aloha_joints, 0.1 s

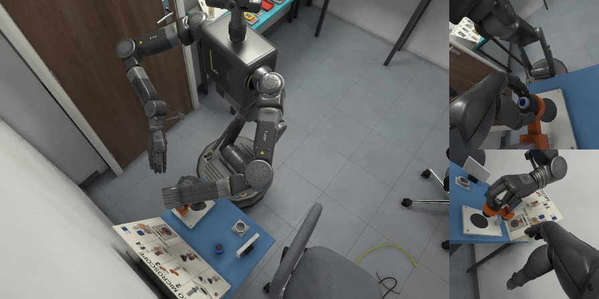R joints 77 28 -97 109 -148 37 -137, 451 66 988, 29 19 -94, 45 84 31, 96, tips 15 -12 123, 21 106 124, 4 106 125, -13 107 122, -28 104 102. L joints 74 44 -84 75 111 -99 -119, 427 257 951, 3 0 -100, 87 50 3, 38, tips 16 -20 124, 24 -72 125, 6 -73 125, -10 -43 56, -22 -42 51. Torso joints 382. Base. Camera 590 708 2126, -29 -40 -87, -78 62 -2
[1.286, 0.761, -1.460, 1.312, 1.940, -1.725, -2.071, 0.39, 0.016, -0.020, 0.124, 0.024, -0.072, 0.125, 0.006, -0.073, 0.125, -0.010, -0.043, 0.056, -0.022, -0.042, 0.051, 1.341, 0.493, -1.696, 1.898, -2.585, 0.650, -2.393, 1.00, 0.015, -0.012, 0.123, 0.021, 0.106, 0.124, 0.004, 0.106, 0.125, -0.013, 0.107, 0.122, -0.028, 0.104, 0.102, 0.382, 0.000, 0.000, 0.000]

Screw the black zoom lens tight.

[1.306, 0.697, -1.484, 1.285, 1.873, -1.836, -2.254, 0.40, 0.016, -0.019, 0.124, 0.024, -0.073, 0.125, 0.006, -0.074, 0.125, -0.010, -0.043, 0.056, -0.022, -0.042, 0.051, 1.340, 0.493, -1.695, 1.899, -2.586, 0.652, -2.392, 1.00, 0.015, -0.012, 0.123, 0.021, 0.106, 0.124, 0.004, 0.106, 0.125, -0.013, 0.107, 0.122, -0.028, 0.104, 0.102, 0.382, 0.000, 0.000, 0.000]
